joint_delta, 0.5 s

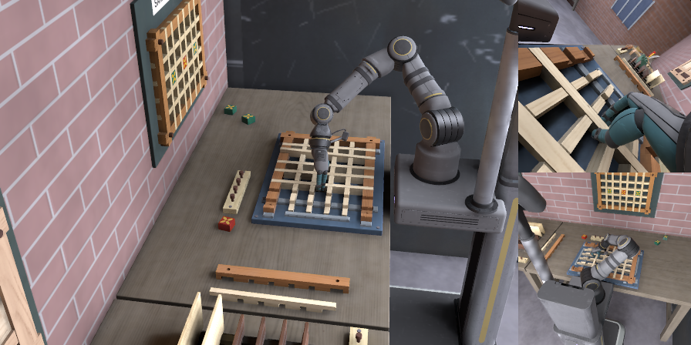R joints 62 53 71 118 -18 43 -80, 396 90 19, 1 0 -100, -5 100 0, 9, tips 13 28 104, 15 50 105, 4 50 104. Torso joints 521. Base. Camera 275 1659 1072, 17 -83 -54, -98 -18 -2

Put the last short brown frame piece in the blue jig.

R499501498499499499500510t500493500i501506500m500506501 B500500500
